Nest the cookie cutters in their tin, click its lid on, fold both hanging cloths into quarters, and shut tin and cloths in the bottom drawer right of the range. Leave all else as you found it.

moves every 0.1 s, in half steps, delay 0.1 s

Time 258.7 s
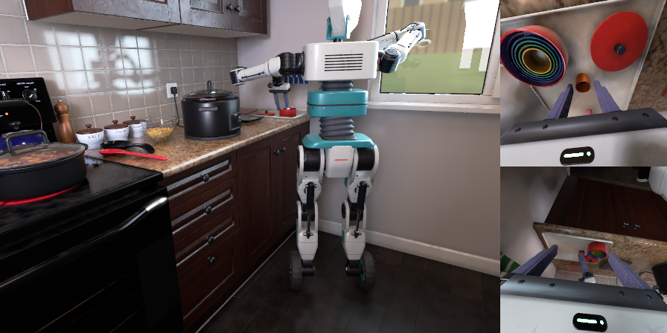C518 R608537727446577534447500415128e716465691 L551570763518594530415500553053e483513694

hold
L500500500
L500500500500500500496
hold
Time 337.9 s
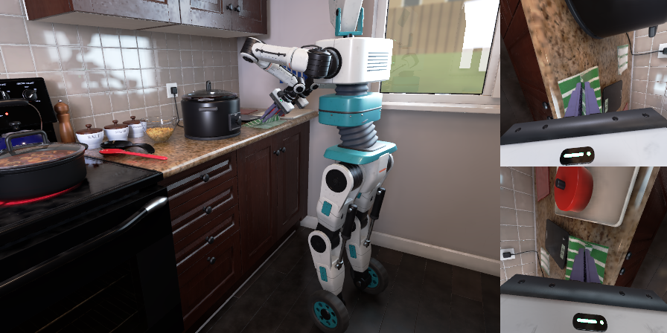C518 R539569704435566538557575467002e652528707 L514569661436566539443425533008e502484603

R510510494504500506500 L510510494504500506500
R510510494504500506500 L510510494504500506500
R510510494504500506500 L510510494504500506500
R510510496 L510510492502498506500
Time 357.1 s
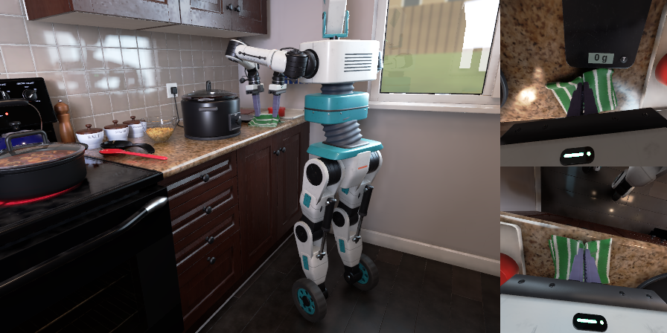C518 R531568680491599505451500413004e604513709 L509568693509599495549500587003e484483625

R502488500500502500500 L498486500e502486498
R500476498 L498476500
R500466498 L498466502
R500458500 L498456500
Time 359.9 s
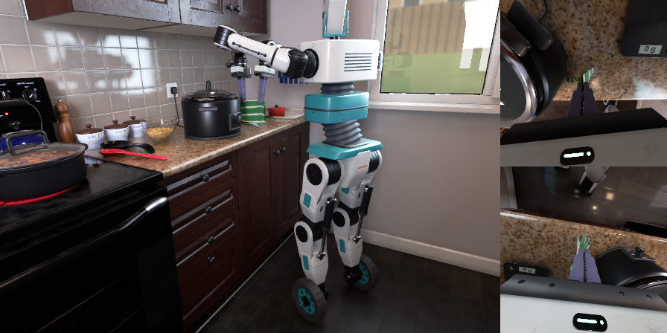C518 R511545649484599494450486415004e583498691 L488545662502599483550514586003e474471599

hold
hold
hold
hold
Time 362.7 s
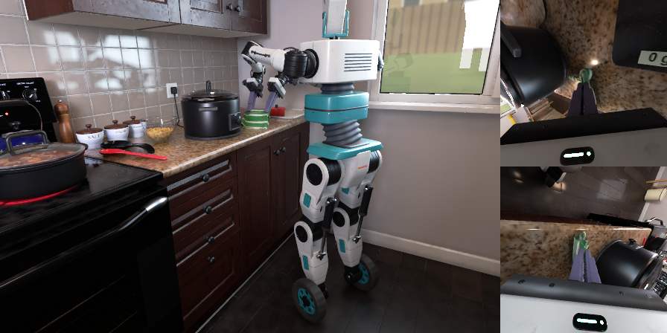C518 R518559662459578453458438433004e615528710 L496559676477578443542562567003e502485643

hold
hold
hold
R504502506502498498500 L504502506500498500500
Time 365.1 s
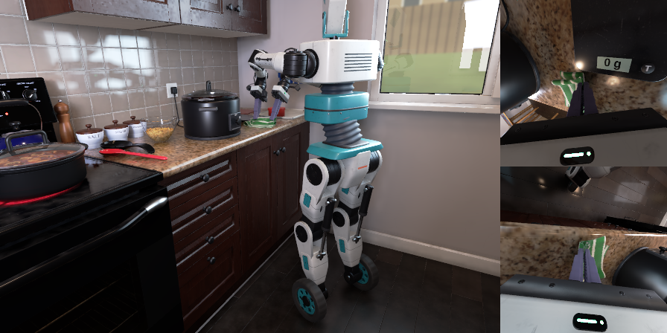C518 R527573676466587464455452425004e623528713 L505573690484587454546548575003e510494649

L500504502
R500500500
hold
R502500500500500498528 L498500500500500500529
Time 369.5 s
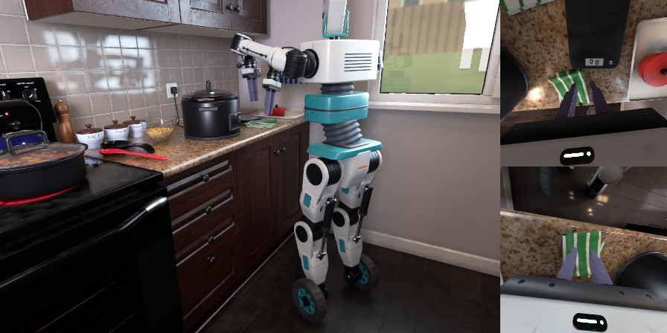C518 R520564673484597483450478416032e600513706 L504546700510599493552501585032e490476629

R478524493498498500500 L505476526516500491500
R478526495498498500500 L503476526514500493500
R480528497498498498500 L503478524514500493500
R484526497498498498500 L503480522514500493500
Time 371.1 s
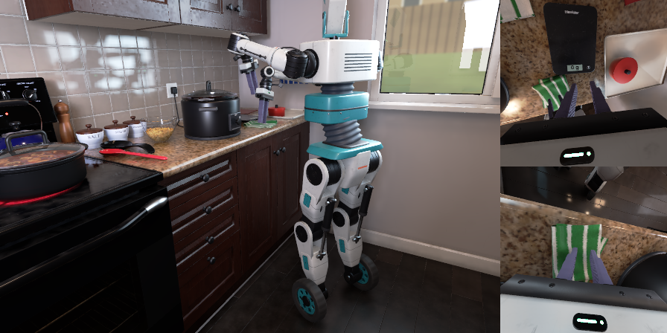C518 R513574671487597480452476416032e595517700 L505537709520597512551479583032e486476626

R500506500
R500504500
R500504500
R500506500
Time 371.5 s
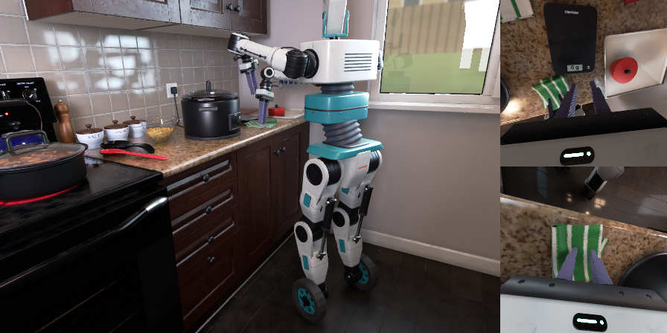C518 R513575671487597480452476416032e595518700 L505537709520597512551479583032e486476626

R500506500
R500506498
R498506492
R497506486498502500500
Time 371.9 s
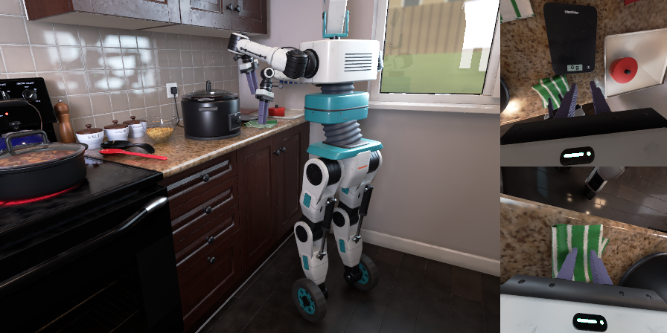C518 R513576671487597480452476416032e595518700 L505537709520597512551479583032e486476626

R495506478498504500500
R495506474
R495506472500504500500
R493506470
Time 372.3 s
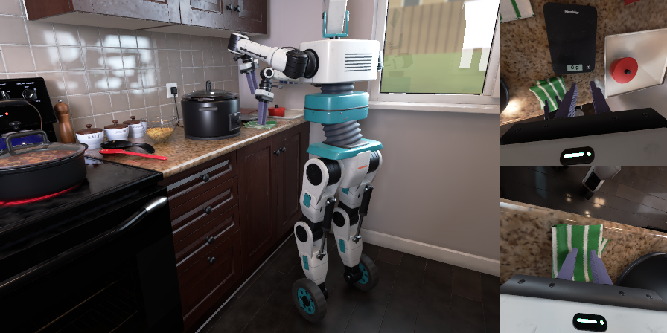C518 R511576666486597481450476417032e593519698 L505537709520597512551479583032e486476626

R493506470498504500500
R493506472498504500500
R493506470498504500500
R493506470498504500500
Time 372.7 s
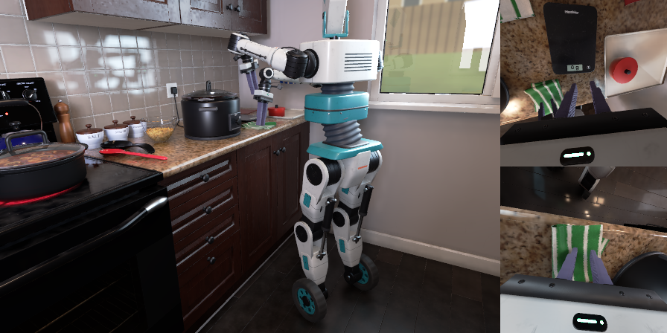C518 R510576661486597481448476418032e591519696 L505537709520597512551479583032e486476626

R493506470498504500500
R493506470498504500500
R493506470498504500500
R495506470498504502500
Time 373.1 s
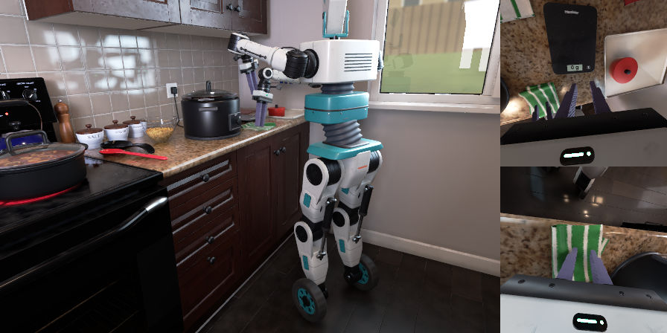C518 R508576654486597481445476420032e588519693 L505537709520597512551479583032e486476626

R495506470500504502500
R493506472500504500500
R493506474
R497506480498502500500
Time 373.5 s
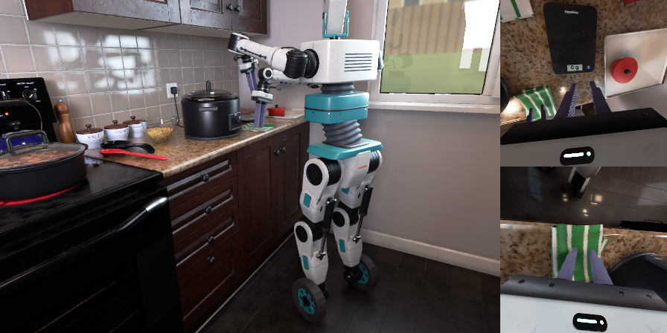C518 R507576648485597482443476421032e586519690 L505537709520597512551479583032e486476626

R499506486498502500500
R498506490
hold
hold
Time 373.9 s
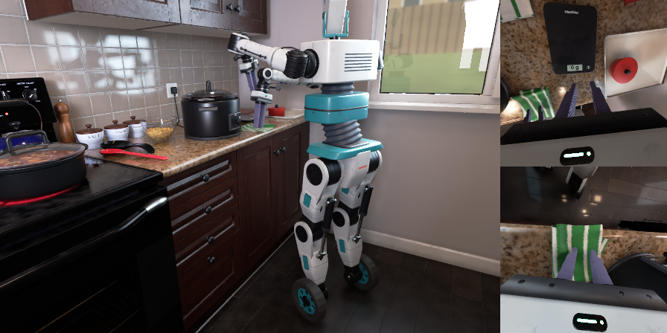C518 R507576646485597482442476422032e585520689 L505537709520597512551479583032e486476626

hold
R506488504500500500500 L496502500
R512472510504500498500 L494504498502498500500
R519454521506498496500 L492506496504496500500
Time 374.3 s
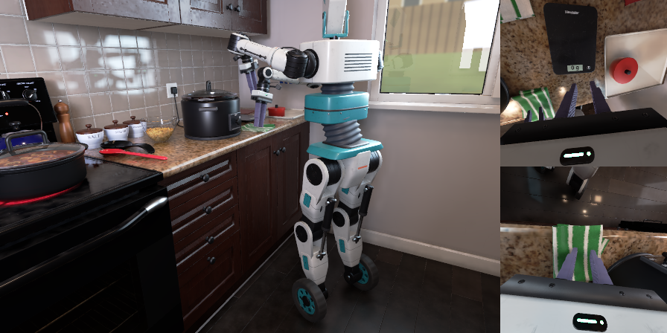C518 R508574647485597483442477422032e585519689 L505537709520597513551479583032e486476626

R527444531508498494500 L490508496
R534442543510496494500 L488510494504498500500
R542446554512496494500 L488512494504498500500
R548450560512496494500 L488510494504496500500e489498484
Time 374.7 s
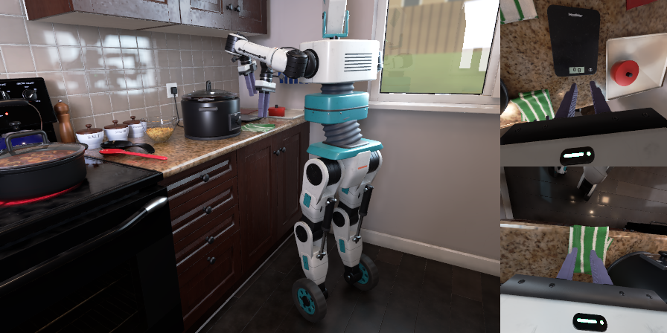C518 R514562655489599489444485419032e587513694 L503539708519597516549476584032e484476622

R550454564512494494500 L486510495504496500500e491496484
R552458566514492495500e538452541 L488510496504498500500
R552458566514494495500e540436542 L486512493504498500500
R552456566514494495500e547432538 L486510493504496500500
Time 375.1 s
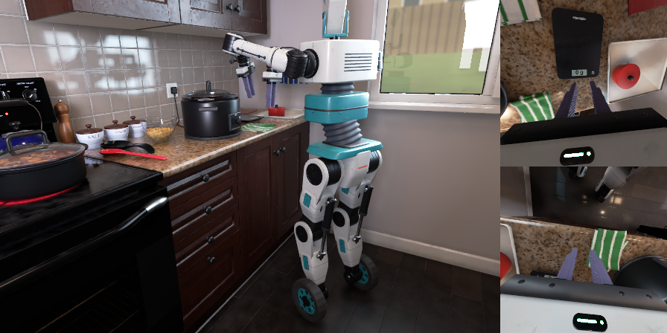C518 R527550671492600500447496415032e597500705 L499542706519596520547473584032e480477618

R552456566512494494500e547438532 L488510494504496500500
R552456566512494494500e549434526 L488510494504498500500
R550458564512494494500e549444522 L488512494504498500500
R544460558512496496500e547446516 L488508494504498500500
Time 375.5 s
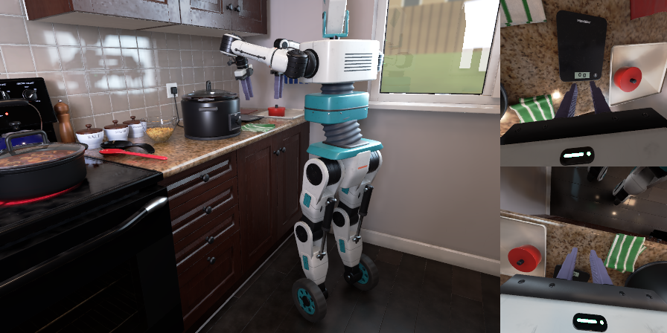C518 R538540686495599510452506413032e608487711 L497544705518596524545471584032e478478614

R538466549510496496500e540454510 L490508496504498500500
R531474537508496496500 L492506498502498500500
R519482527506498496500 L494504498
R509492514 L496502498500498500500
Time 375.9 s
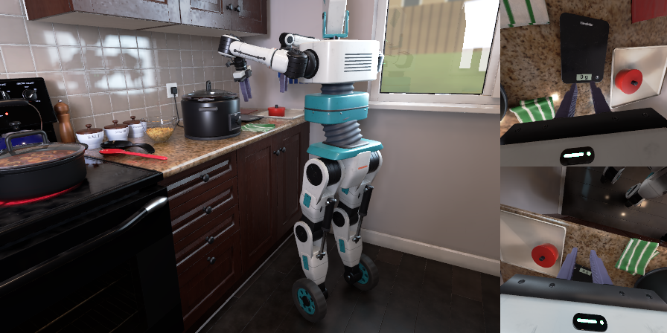C518 R545534694496599516454512412032e615481713 L495545704517595525544469584032e477479612

hold
L500500500
hold
hold
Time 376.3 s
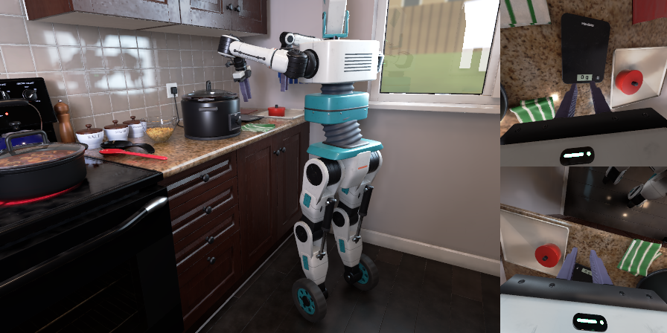C518 R546534695497599516454513412032e615480713 L495546704517595526543469585032e477479612

R500502504504494500500
R500502510508488498500
R499502516510484496500
R497504518514478497500
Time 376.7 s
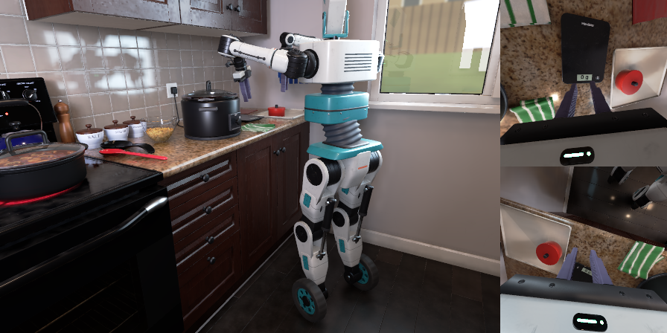C518 R546534697497598520460517410032e615480713 L495546704517595526543469585032e477479612

R497506520516474497500
R497506522516472497500
R497506524518472497500
R495506524518472497500
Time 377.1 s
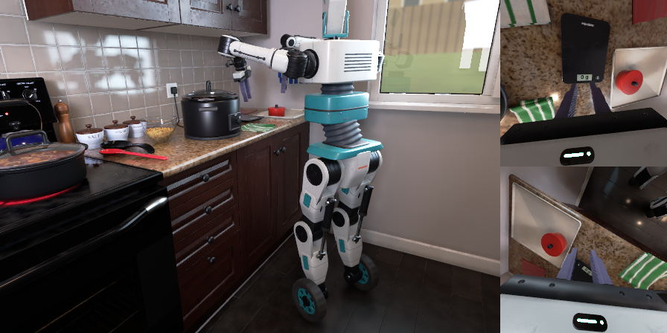C518 R545535701494595531479529407032e616479713 L495546704517595526543469585032e477479612

R495504522516472497500
R497504522518474497500
R495504522518472497500
R495504522516472495500e510492502
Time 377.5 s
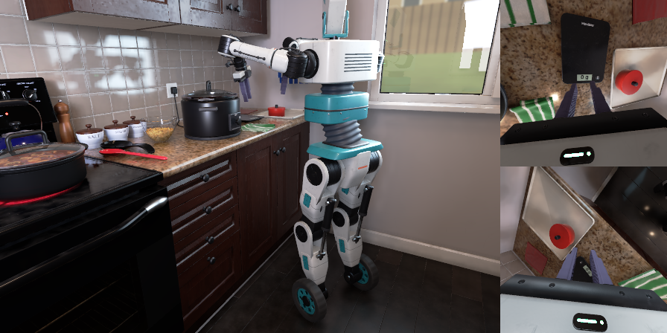C518 R544537706489590542500542409032e617479714 L495546704517595526544469585032e477479612

R495506522518472495500e512492502
R495506522518472497500e514496505
R495502520518474499500
R495500518518476501500
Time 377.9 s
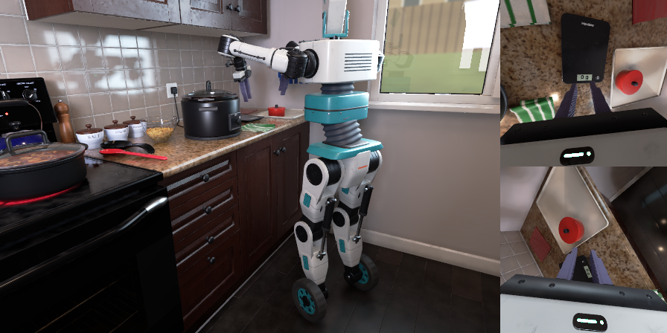C518 R543538712481583552523555420032e620478715 L495546704517595526543469585032e476478612

R495500516520478505500
R495498516522480509500
R495492514524484513500
R498490512523486515500
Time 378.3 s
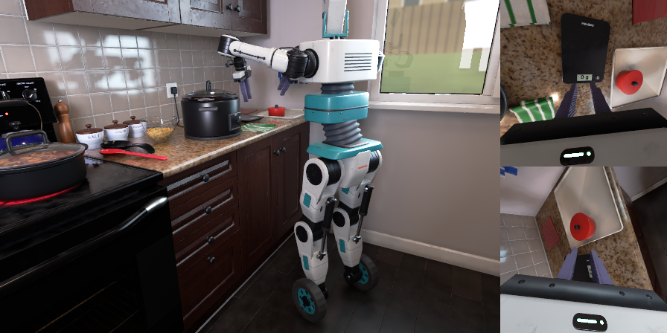C518 R542537715469574560530567433032e624478716 L495546704517595526543469585032e476478612

R498490510523486517500
R496490508525484517500
R496490508525484517500
R498488508523486517500
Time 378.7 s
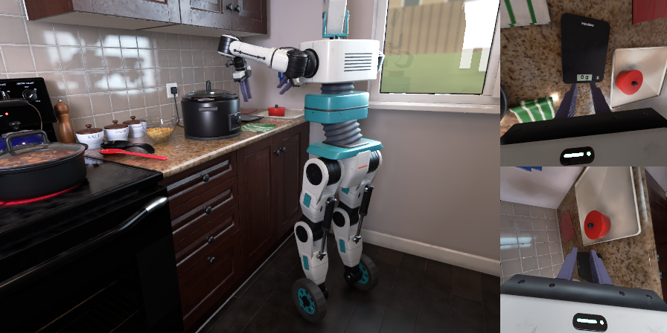C518 R541535717451554569527584453032e630480718 L495546704517595526543469585032e476478612

R498488508523486517500
R498488508525486517500e516506505
R496488506525486517500
R496486504523486517500
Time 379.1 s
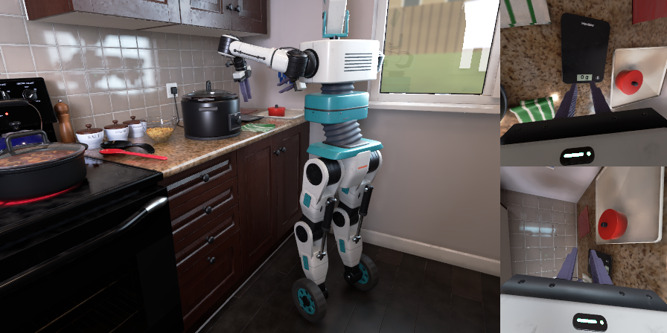C518 R541532719438533571519594473032e633482719 L495546704517595526543469585032e477479612

R498488504521486515500
R500490504520488513500
R500494502514492511500
R500496502510494508500
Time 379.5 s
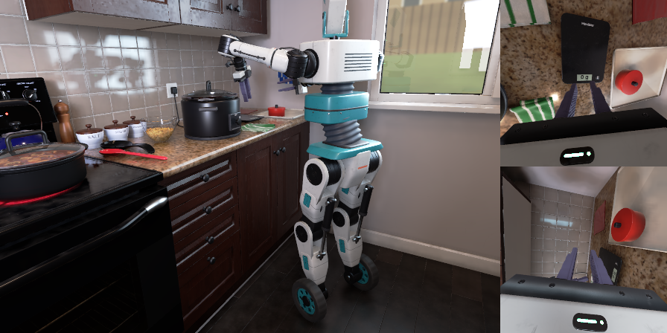C518 R540530719429517569511599488032e636485720 L495546704517595526543469585032e477479612

hold
hold
R500500500
hold
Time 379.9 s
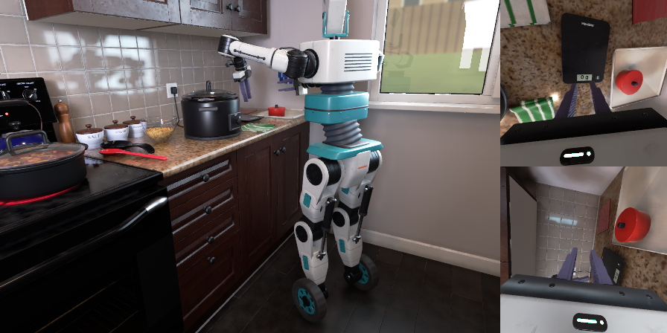C518 R540530720428514568510599490032e637486720 L495546704517595526543469585032e477479612

hold
Re512532504
Re528566509
R500500500e530578507
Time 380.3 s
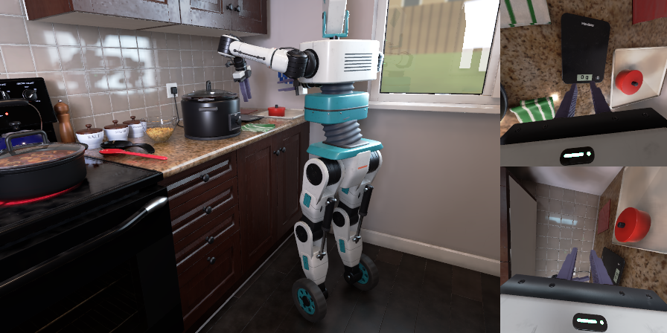C518 R540530719428514568510599490032e638489721 L495546704517595526543469585032e477479612

Re530576503
Re526576497
Re526578493
R500500502e523578487
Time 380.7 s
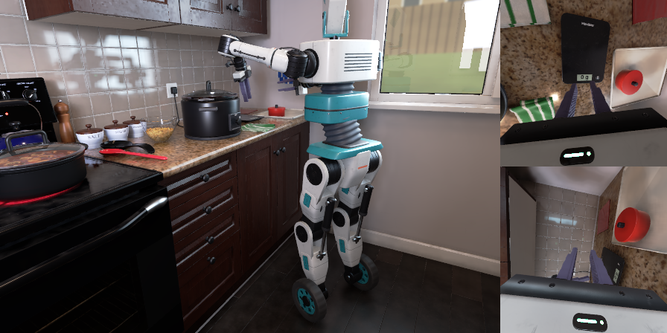C518 R540530719428515568510599490032e645506721 L495546704517595526543469585032e476478612

Re523574485
Re519572481
Re515574475
Re511574470
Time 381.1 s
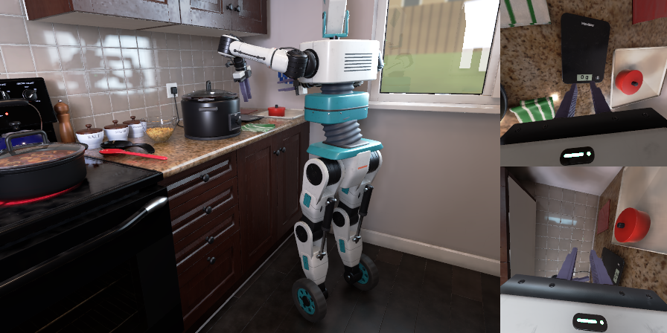C518 R540530720428514568510599490032e650527717 L495546704517595526543469585032e477478612

Re509572466
Re507572462
Re504570458
Re500570452
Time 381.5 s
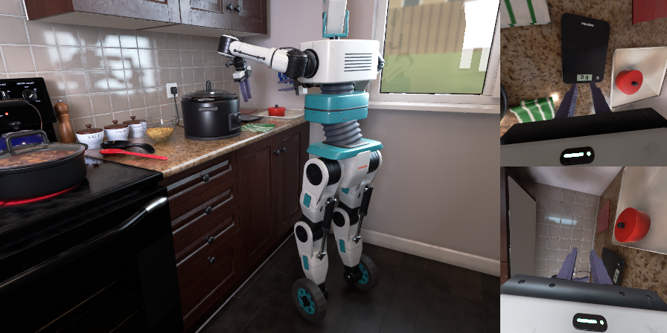C518 R540530719428514568510599490032e651542708 L495546704517595526543469585032e477479612

R500498500e498568446
Re494566442
R502500500e490564438
Re487562431
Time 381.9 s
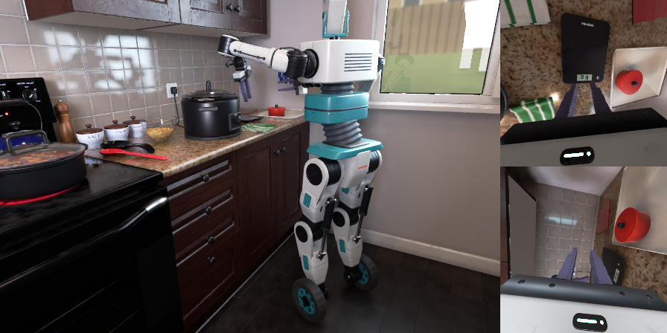C518 R540530719428514568510599490032e650557696 L495546704517595526543469585032e477479612

Re483556425
R500500500e479550423
Re486532447
R500500502500502500500
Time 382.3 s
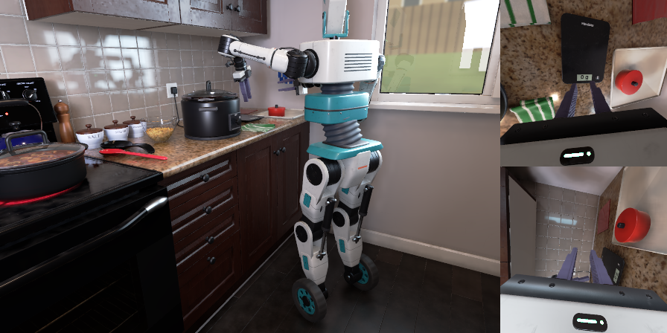C518 R540530719428514567510599490032e647566684 L495546704517595526543469585032e477479612

hold
R500500500
hold
B500500499
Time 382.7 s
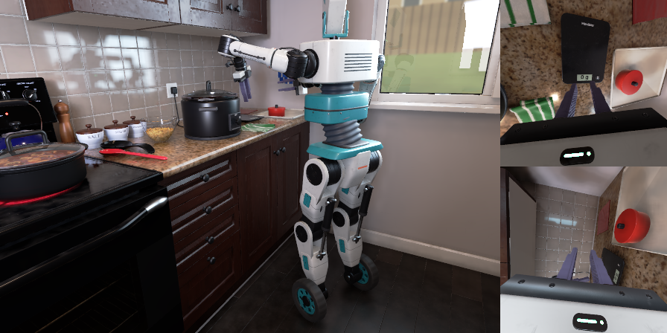C518 R540529720428514568510599490032e646568681 L495546704517595526543469585032e477479612

B500500491
B500500478
L502500502 B500500463
R502500500 B500500451
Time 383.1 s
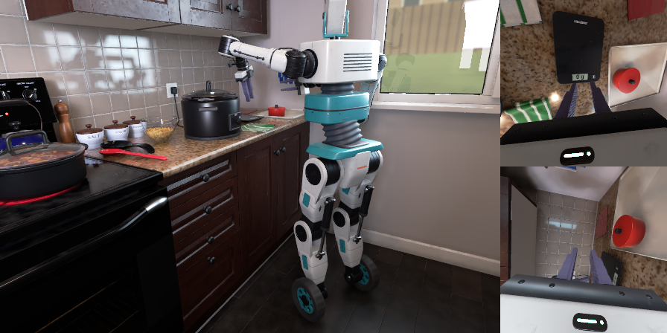C518 R548529723433514573510599489032e651568678 L502546711519595525549469582032e478479620

R502500500 L502500502 B500500441
R502500500 L502500502 B500500434
B500500430
R502500502 B500500431
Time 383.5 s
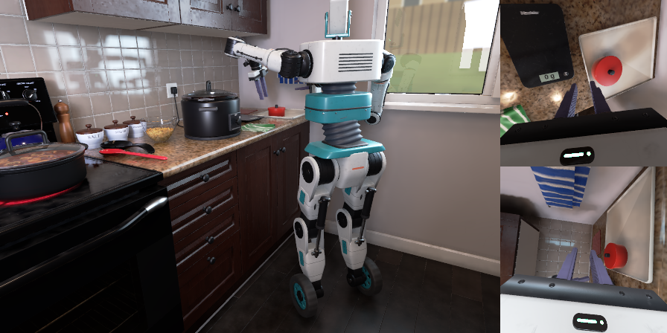C518 R574529731448514584507599488032e666567667 L526546729523595520564469570032e484479645

B500500434
R500500500 B500500440
B500500449
B500500462
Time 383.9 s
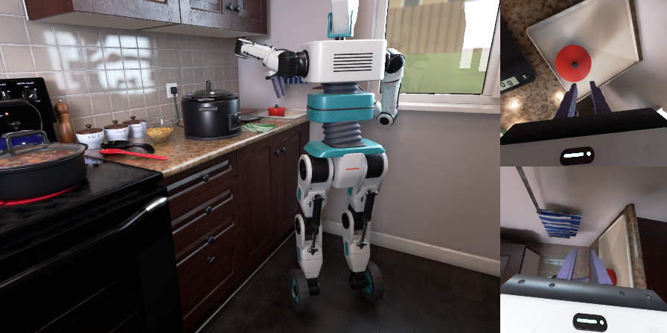C518 R597530734463514592505599487032e675567656 L549546740526595516575470558032e492479662

R498500500 L498500498 B500500475
R496500500 L496500498
R496500500 B507500502
B520500512
